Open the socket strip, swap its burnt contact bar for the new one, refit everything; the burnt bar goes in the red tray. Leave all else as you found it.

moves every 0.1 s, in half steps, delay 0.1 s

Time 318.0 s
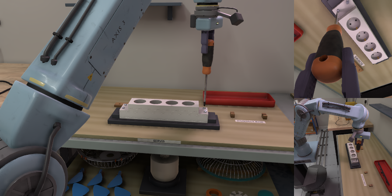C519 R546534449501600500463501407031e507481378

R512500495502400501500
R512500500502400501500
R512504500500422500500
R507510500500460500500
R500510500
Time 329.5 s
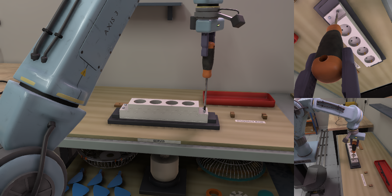C519 R544535443501600501429501430031e501475374

R496506514500604500500
R498506515500606500500
R501506514500608500500
R505506515500608500500
R508504514500608500500
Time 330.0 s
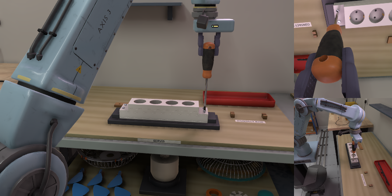C519 R543535446500600500402500521031e498477380

R509504512500610500500
R511504509500612500500e496510519
R512504507500612500500e497510517
R514504504500614500500
R515504502500614500500
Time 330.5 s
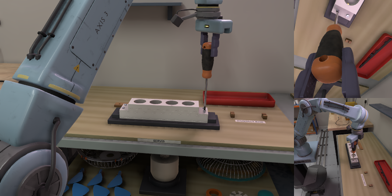C519 R546535449500600500469499595031e496480385

R515504498500614500500
R515504495500614500500
R511504493500614500500
R511504490500614500500
R507504488500614500500
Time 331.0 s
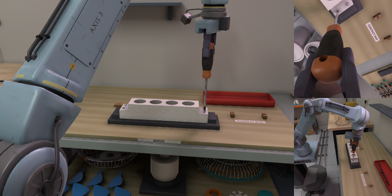C519 R550535447499600501569500573031e493481389

R505504487500614500500
R501504487500616500500
R498504487500614500500
R495504488500614500500
R493504489500612500500
